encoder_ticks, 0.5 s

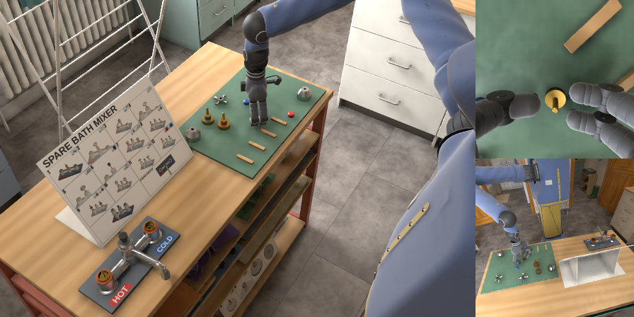R joints 111 53 -127 104 -68 7 10, 731 -429 21, -1 0 -100, -61 79 0, 27, tips 0 -26 159, 15 23 160, -15 23 160. Torso joints 688. Base. Camera 175 694 1192, 33 -58 -74, -88 -48 -1
3307,2655,604,3228,1271,2128,2161,27,0,-26,159,15,23,160,-15,23,160,688,0,0,2048

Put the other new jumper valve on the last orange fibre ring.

3299,2657,611,3227,1272,2122,2160,19,0,-19,159,15,19,160,-15,19,160,688,0,0,2048
